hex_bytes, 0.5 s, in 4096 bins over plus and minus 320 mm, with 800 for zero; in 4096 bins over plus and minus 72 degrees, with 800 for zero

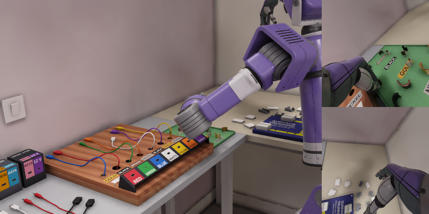R 519 208 1940, 9 88 -47, -22 47 85, 96, tips 15 -12 123, 21 106 124, 4 106 125, -13 107 122. L 90 614 1562, -7 99 12, 51 14 -85, 0, tips 15 -40 125, 17 -53 126, 7 -44 69, -10 -41 61. Base. Camera 645, -1 29 96, 100 5 0

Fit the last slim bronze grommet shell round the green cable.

80080080080080080000080080080080080080080080080080080080078E7DE6017758067F5FFF800800800800800800800800800800800800800800800
